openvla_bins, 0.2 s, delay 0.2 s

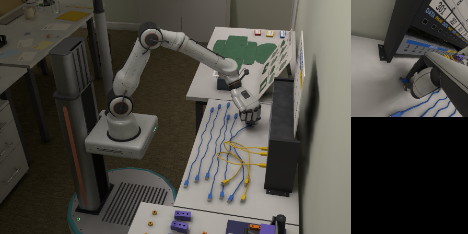R 367 29 1979, 9 82 56, 58 41 -70, 0, tips 22 51 174, 25 80 176, 8 62 94, -14 58 84, -30 58 76. Base. Camera 1144, -3 -83 -55

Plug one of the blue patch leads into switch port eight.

128 121 123 128 128 128 0 128 128 128 127 128 128 128 129 128 128 129 127 128 128 128 128 128 128
